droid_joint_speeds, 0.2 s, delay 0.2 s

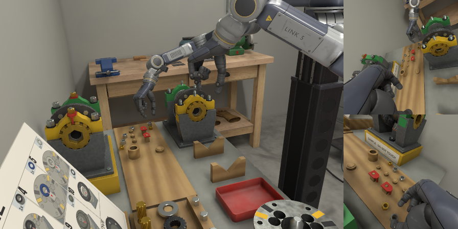R joints 65 67 -98 80 97 -45 -12, 527 -237 56, -14 33 -93, 92 39 0, 16, tips 15 25 124, 16 69 126, 6 43 74, -10 40 66, -21 39 59. L joints 63 80 -62 104 100 -85 -20, 439 200 289, 0 0 -100, -50 87 0, 27, tips 15 -17 124, 15 -76 125, 6 -43 74, -10 -40 66, -22 -39 60. Torso joints 636. Base. Camera 720 835 505, -25 -89 -39, -96 29 -5

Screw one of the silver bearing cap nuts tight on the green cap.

[0.01, -0.16, -0.06, -0.08, -0.11, 0.13, -0.03, 0.83, 0.000, 0.000, 0.000, 0.000, 0.000, 0.000, 0.000, 0.000, 0.000, 0.000, 0.000, 0.000, 0.000, 0.000, 0.000, 0.00, 0.00, 0.00, 0.00, 0.00, 0.00, 0.00, 0.72, 0.000, 0.000, 0.000, 0.000, 0.000, 0.000, 0.000, 0.000, 0.000, 0.000, 0.000, 0.000, 0.000, 0.000, 0.000, 0.000, 0.000, 0.000, 0.00]
